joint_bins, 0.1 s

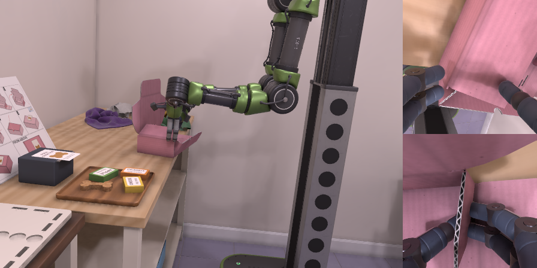R joints -9 -5 92 42 -57 89, 523 -93 21, 39 1 -92, -18 -98 -9, 0, tips 0 -10 144, 12 6 145, -12 2 143. L joints 9 -1 97 64 -92 95, 481 131 98, 9 -39 -91, 15 -90 40, 57, tips 0 39 146, 12 -34 147, -12 -34 146. Torso joints 747. Base. Camera 310 1495 414, 4 -97 -22, -99 -6 8

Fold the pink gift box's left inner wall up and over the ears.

128 128 128 128 128 128 0 128 128 128 128 128 128 128 128 128 130 127 128 131 130 129 136 128 129 128 128 127 128 128 127 128 128 128 128 128
